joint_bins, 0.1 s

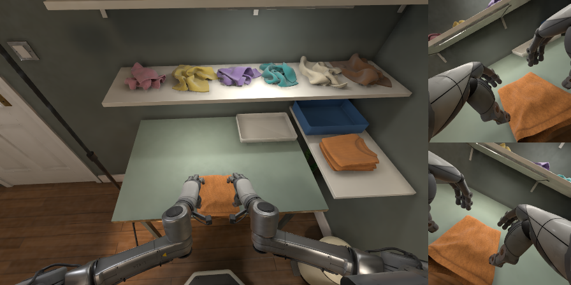R joints 7 38 -66 112 -33 -55 92, 463 -99 909, 27 22 -93, 96 3 29, 75, tips 11 5 134, 25 97 135, 7 97 135, -12 97 131. L joints 10 28 -69 108 -33 -62 87, 465 30 908, 27 -20 -94, -96 5 -29, 75, tips 11 -5 134, 25 -96 136, 7 -96 135, -12 -97 131. Torso joints 929. Base. Camera 131 -5 1624, 65 -4 -76, -6 -100 0

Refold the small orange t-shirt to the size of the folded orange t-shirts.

120 127 129 123 103 135 141 185 128 128 128 128 128 128 128 128 128 128 128 128 123 127 125 123 106 128 138 185 128 128 128 128 128 128 128 128 128 128 128 128 128 128 128 128
